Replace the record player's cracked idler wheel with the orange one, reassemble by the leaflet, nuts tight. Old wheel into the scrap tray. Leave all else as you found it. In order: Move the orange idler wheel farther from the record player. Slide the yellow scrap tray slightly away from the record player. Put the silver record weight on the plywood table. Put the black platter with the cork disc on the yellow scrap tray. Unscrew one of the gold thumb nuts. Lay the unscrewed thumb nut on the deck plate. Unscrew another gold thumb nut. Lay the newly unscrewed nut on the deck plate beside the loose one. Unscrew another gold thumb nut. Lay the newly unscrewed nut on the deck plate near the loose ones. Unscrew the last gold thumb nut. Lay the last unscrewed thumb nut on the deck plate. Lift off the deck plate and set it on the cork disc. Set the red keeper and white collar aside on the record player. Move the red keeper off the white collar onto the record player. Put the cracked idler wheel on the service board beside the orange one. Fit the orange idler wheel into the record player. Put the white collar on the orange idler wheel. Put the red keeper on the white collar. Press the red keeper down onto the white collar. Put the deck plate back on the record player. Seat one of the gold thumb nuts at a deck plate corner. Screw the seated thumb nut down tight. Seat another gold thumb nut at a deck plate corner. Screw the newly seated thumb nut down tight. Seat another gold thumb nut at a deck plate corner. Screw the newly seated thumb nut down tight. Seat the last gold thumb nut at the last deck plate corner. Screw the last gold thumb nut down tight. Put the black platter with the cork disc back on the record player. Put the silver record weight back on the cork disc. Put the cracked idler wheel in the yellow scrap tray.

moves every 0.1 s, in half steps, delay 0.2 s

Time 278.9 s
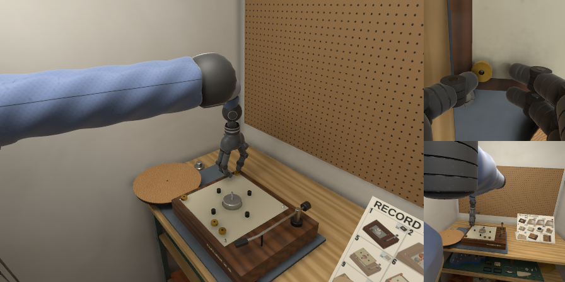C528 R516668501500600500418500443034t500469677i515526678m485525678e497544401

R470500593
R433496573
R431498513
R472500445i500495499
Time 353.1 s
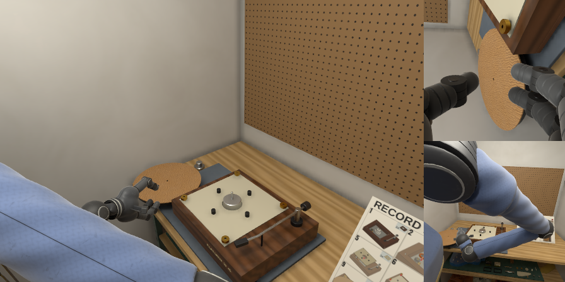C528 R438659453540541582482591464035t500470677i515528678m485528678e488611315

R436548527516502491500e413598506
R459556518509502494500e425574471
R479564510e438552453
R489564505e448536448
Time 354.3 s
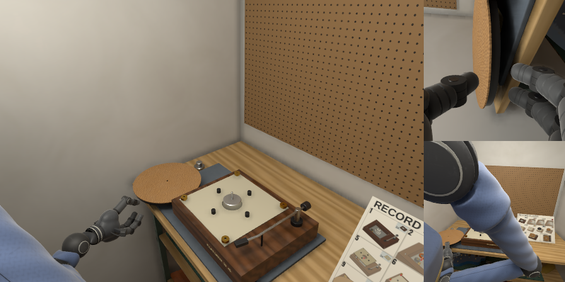C528 R418682461544524586489597478035t500470677i515528678m485528678e456646313

R499502502
hold
hold
hold
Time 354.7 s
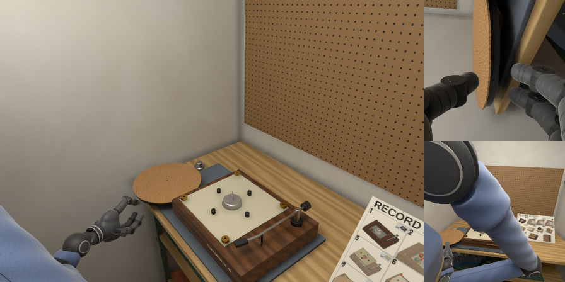C528 R419683462544524586489597478035t500470677i515528678m485528678e456646313

Rt500507502i500498501m500498502
Rt500528502i500494505m500501507
Rt500553495i500491509m500488509
Rt500564484i500491509m500487508
Rt500553478i500488505m500484503
Rt500531482i500490501m500491501
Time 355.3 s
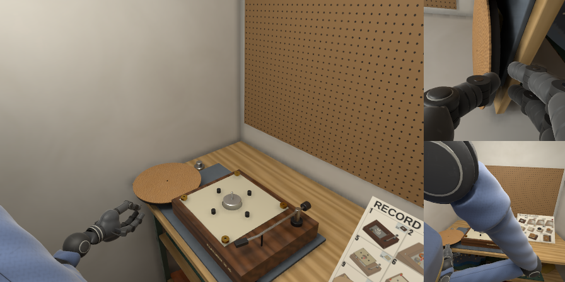C528 R419683462544524586489597478000t500506678i515524686m485526687e456646313

Rt500525483i500489499m500489500
Rt500523483i500490500m500489500
Rt500516490i500490499m500489499
Rt500492502
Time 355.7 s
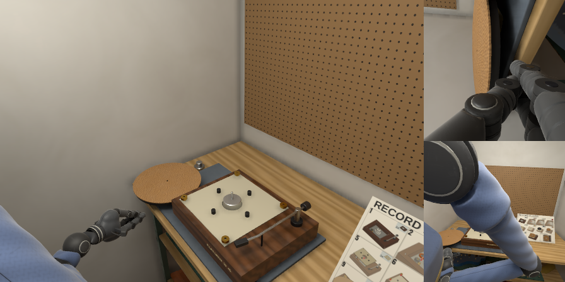C528 R419682462544524586489597478000t500524675i515529691m485530691e456646313

Rt500485506
Rt500484506
Rt500482505i500494499m500495499
Rt500482505
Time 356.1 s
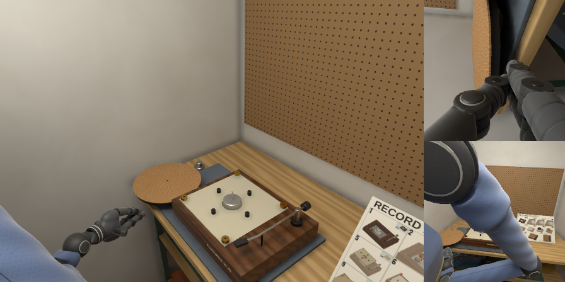C528 R419682462544525586489597478000t500514679i515523691m485522691e456646313

Rt500482504
Rt500482503
Rt500482502
Rt500482501
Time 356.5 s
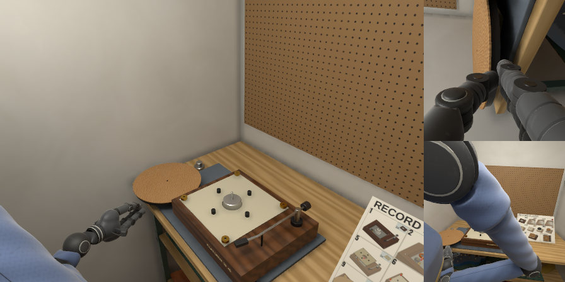C528 R419682462544525586489597478000t500493685i515512689m485518690e456646313

Rt500482500
Rt500483498
Rt500482497
Rt500482497
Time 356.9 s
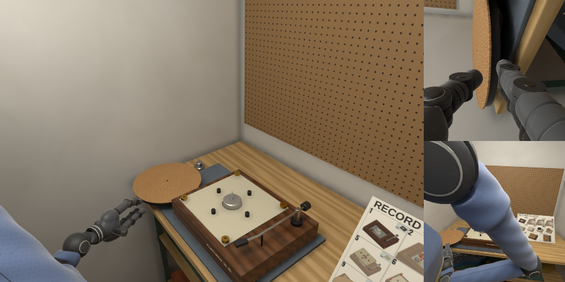C528 R419682462544525586489597478021t500471686i515512689m485518690e456646313

Rt500483496
Rt500491497
R497500498t500498497
Rt500504498
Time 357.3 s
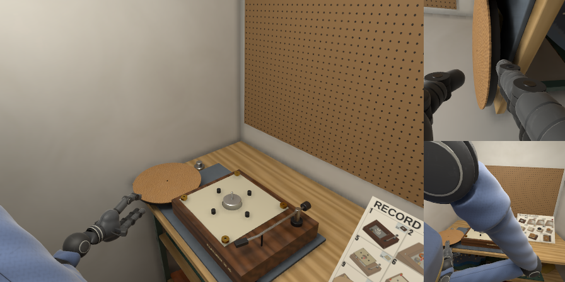C528 R419682462544524586489597478042t500450682i515512689m485518690e456646313

Rt500506498
Rt500507498
Rt500507497
R499504504t500507497
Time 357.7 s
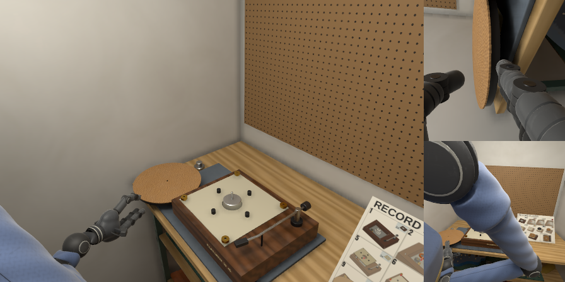C528 R419682461544525586489597478039t500454679i515511689m485518690e456646313

R504516515501500498500t500507497
R510524524504500498500t500507496
R513528528507500497500
R511524529
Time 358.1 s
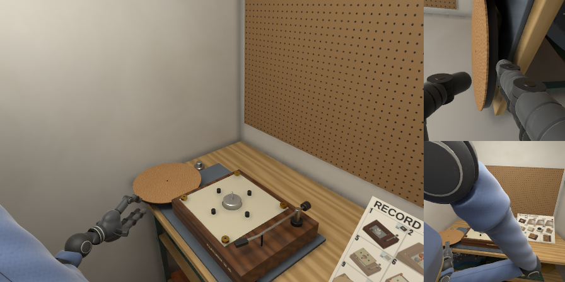C528 R420685464544524587490597479030t500463676i515511689m485518690e456647314

R512514532501500498500
R514504536
R516500537e515494527
R519500537t500499501
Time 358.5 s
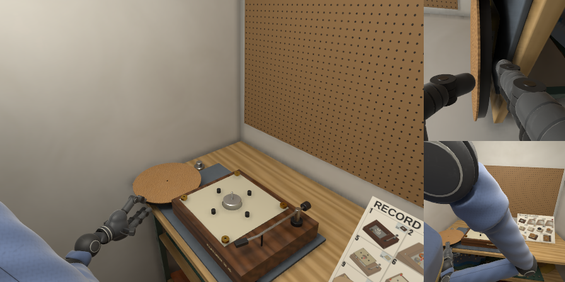C528 R423688470545520587491598482026t500467673i515511689m485518690e456648318

R521500541
R518498544t500498501
R520500545
R520500545500498500500
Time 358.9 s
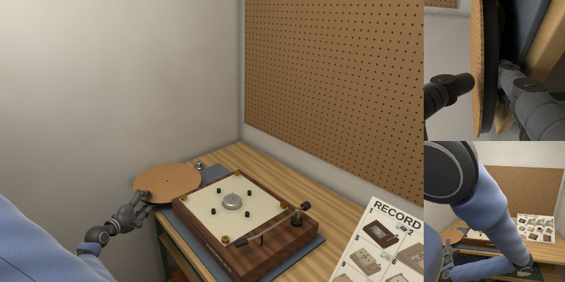C528 R428688479545520587491598481027t500466674i515512689m485518690e458647324

R520498545e515490532
R520500542t500501500e515492532
R519500540m500502501e510494528
R516500533i500507501m500505501
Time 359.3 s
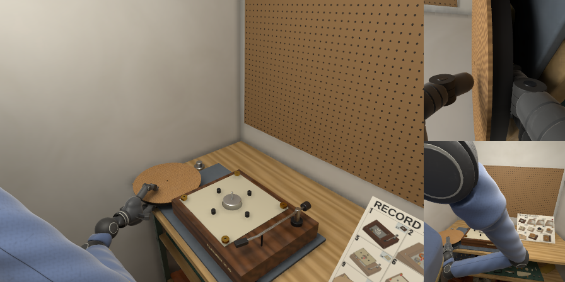C528 R432688489544520587491598482027t500465674i515513690m485516689e460647330

R506500519500500500500m500506501
R500500507i500506500
Rm500504501
hold
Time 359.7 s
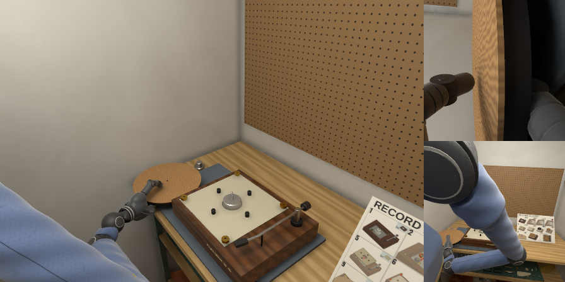C528 R435688494544520587491598482027t500466674i515515690m485515689e461646334

R497498501504500498500t500517504i500499500m500496499
R497490498516500491500t500542503i500496499m500495499
R495484494523500487500t500564493i500500499m500494499
R495486494521500487500t500576473m500497499
R496494495516500491500t500576459i500494498m500489498
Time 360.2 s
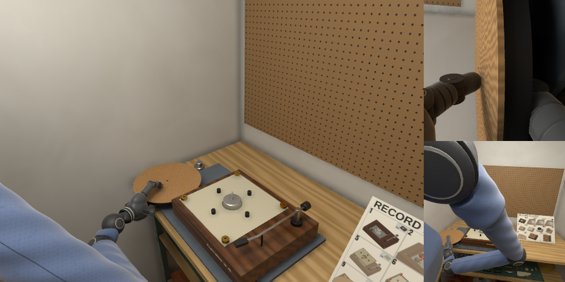C528 R435687494545515588494599487014t500478679i515514690m485514689e460647334

R497504498509502494500t500562464i500482496m500480496
R497508498505502496500t500555467i500474495m500472495
R497508498504500498500i500468494m500467495
R497506498503500499500t500553467i500465494m500465495
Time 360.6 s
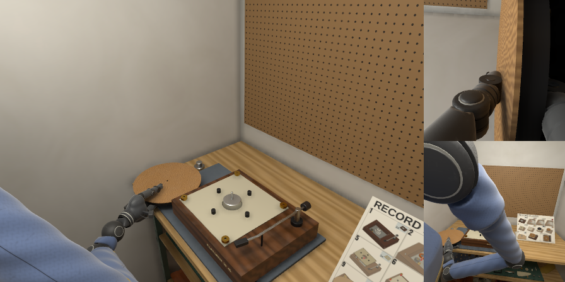C528 R435682493545498589501600501012t500501685i515535692m485536692e456650335

R497502498504500498500t500553467i500461493m500461494
R497498498505500496500t500554465i500458492m500456491
R495494497507502497500t500553466i500454491m500452490
R495488497507502497500t500554464i500451490m500448488e498502506
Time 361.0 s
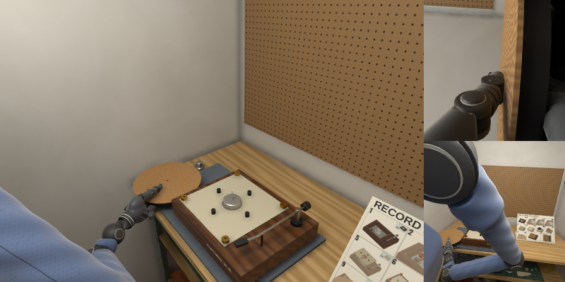C528 R434682493545494589504600505012t500503684i515538692m485538692e455651335

R497482498507500497500i500448489m500444487
R498476499508500496500t500553464i500445488m500440485
R498468499509500497500t500553463i500438484m500436484
R498460499509500497500t500554461i500438485m500433482
